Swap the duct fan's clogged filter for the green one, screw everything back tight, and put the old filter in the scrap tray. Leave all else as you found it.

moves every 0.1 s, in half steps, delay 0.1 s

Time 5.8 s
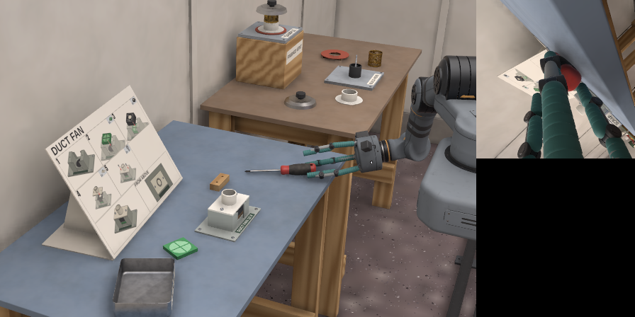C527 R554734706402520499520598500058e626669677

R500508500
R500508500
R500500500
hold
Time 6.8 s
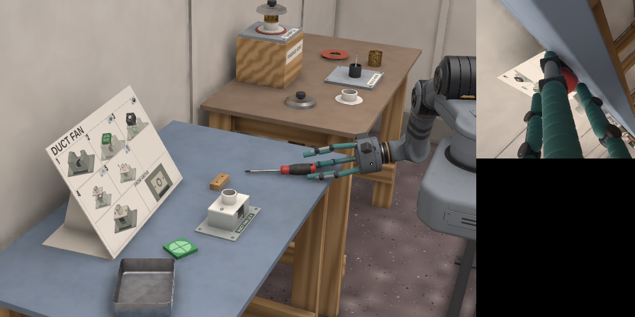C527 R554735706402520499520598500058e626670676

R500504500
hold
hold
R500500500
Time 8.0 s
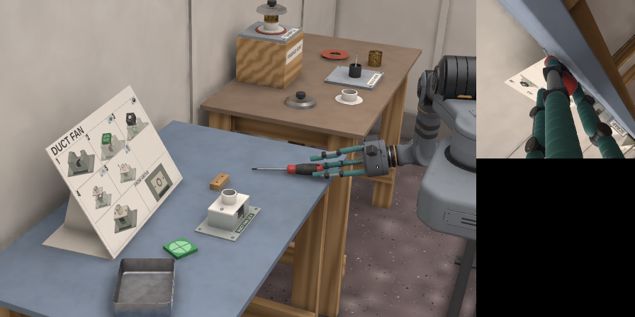C527 R560735704403521511521598498037e630664679

R559498475498526501500
R551500477498520501500
R537502483499512503500
R524504490
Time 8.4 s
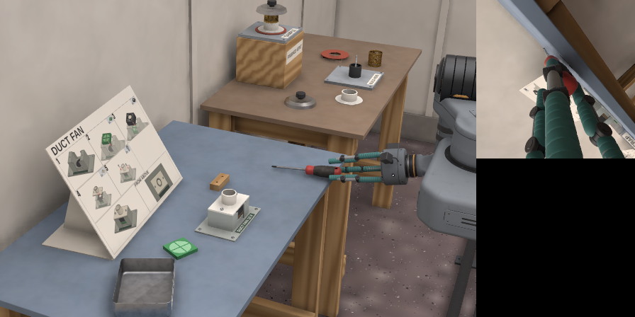C527 R573735700407521529520598494037e641660678

R513504495
R505504497
hold
R500500500
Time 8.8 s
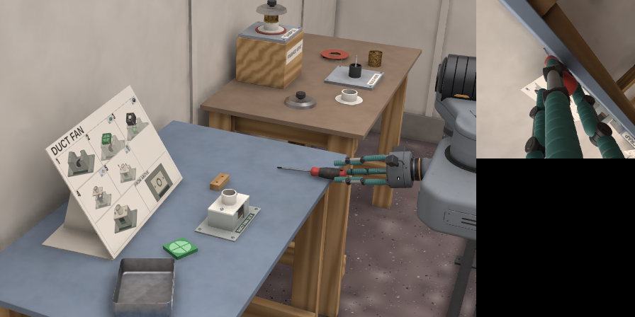C527 R575736699407520529520598494037e645662677

hold
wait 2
R500500500500500500516
hold
hold
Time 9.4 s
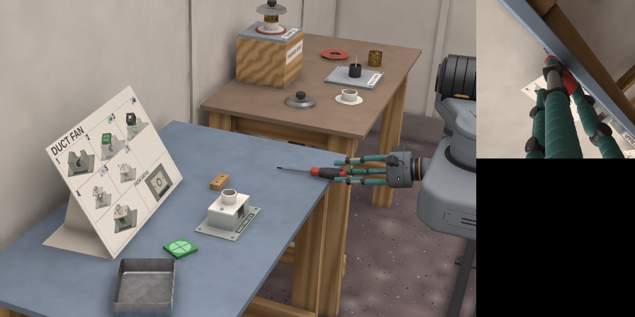C527 R575736699407521529520598494041e645662677

hold
hold
hold
hold
R500500500501502502500
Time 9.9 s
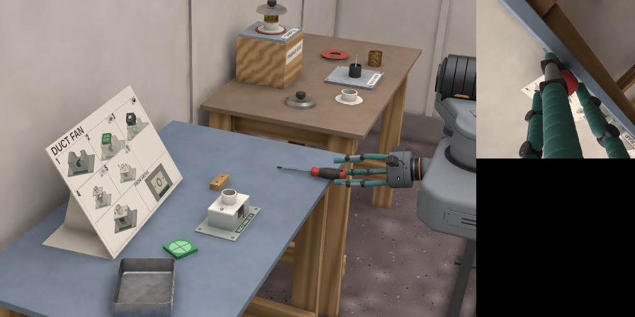C527 R575736699407521529520598494053e645662677

R497502499502502503500
R496506500503502510500
R494508501506504515500
R496508500505504516500
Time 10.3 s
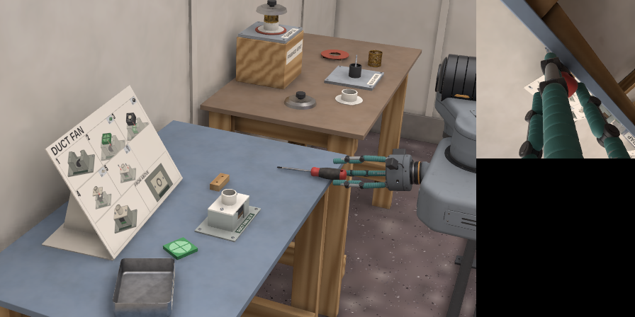C527 R574737699406513531513599496053e644668674

R498506501505504513460
R500504500504504507460
R500504500501502502460
R500502500498500501460
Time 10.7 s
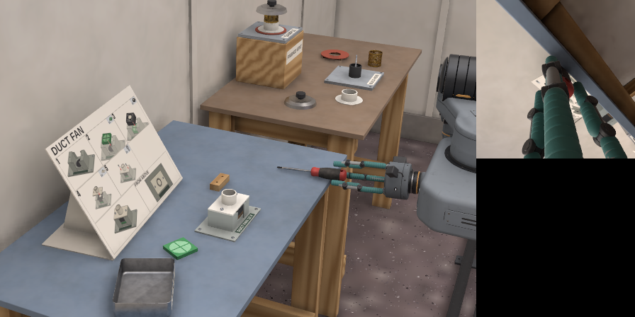C527 R574738699406507533507600498041e643674671

R500500500500500500463
hold
hold
hold
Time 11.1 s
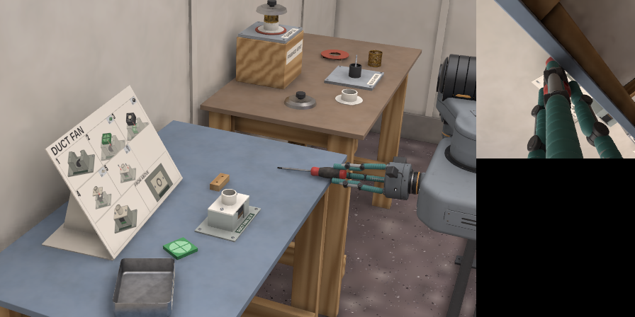C527 R574738699406507533507600498031e643674671

R500498500
hold
hold
hold
R500494500
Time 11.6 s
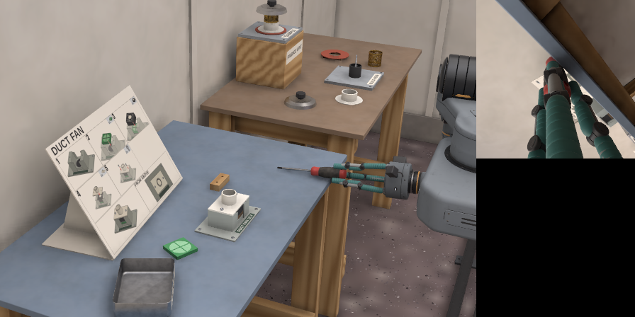C527 R574738699406507533507600498031e643674671

R500488500
R499476498497500499500
R499464498495500499500
R495450496490500494500
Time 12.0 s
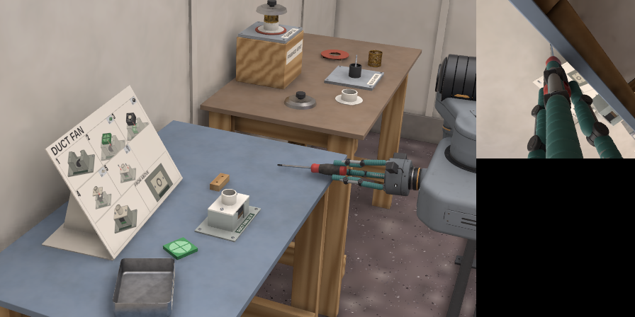C527 R574734699406509534508600496031e644670673

R489440490482500490500
R483432482475502485500
R474426471468502481500
R464420463464504477500
